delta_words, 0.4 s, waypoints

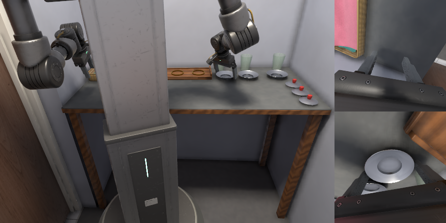R 302 486 1167, 26 94 22, -64 0 76, 110. L -394 379 1026, 3 94 34, -9 34 -94, 61. Base. Camera 511, -3 52 85, 100 5 0

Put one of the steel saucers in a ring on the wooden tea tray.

R right 0 close 13 L right 0 B500500500
